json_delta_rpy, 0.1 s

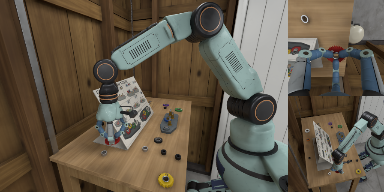R 448 254 109, 0 1 -100, 51 86 1, 18, tips 0 -17 131, 15 7 132, -16 9 132. Base. Camera 187 618 404, 33 -90 -29, -94 -34 -2

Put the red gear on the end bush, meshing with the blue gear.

{"arm": {"position": {"x": -7.2, "y": -17.4, "z": -0.2}, "grip": 0.02}}
